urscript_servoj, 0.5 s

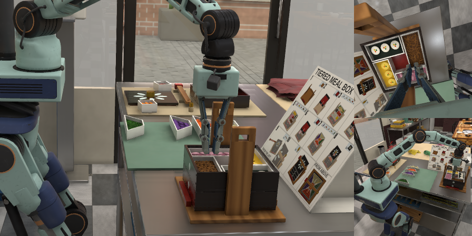R joints 39 58 -20 57 18 68 -147, 464 -488 135, 0 0 -100, -100 0 0, 11. Torso joints 378. Base. Camera 185 -1769 578, 14 95 -28, 99 -14 5
servoj([0.6778, 1.0083, -0.3539, 0.9990, 0.3201, 1.1830, -2.5701])
rq_move(235)
set_torso([0.378])
set_base([0.000, 0.000, 0.0000])

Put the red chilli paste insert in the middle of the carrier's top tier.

servoj([0.4628, 0.6598, -0.3801, 1.6251, 0.2917, 0.9145, -2.5673])
